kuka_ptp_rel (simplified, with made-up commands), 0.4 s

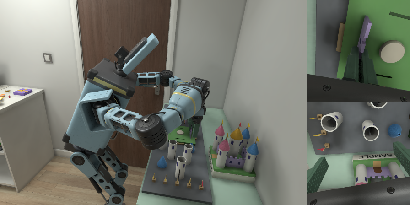R joints 126 53 -78 101 102 -109 52, 479 -291 1112, -1 1 -100, 1 100 1, 110. L joints 121 5 -105 71 -79 79 -36, 552 -4 933, 1 0 -100, -99 17 -1, 3. Torso joints 427. Base. Camera 258 -1063 1570, 4 92 -40, 100 -2 5

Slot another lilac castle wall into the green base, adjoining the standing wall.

R: PTP_REL {A1 0.01, A2 0.03, A3 0.01, A4 0.06, A5 0.02, A6 0.00, A7 0.03}
L: PTP_REL {A1 0.18, A2 0.06, A3 0.10, A4 0.13, A5 0.07, A6 0.13, A7 0.05}
L: GRIP(19.5)
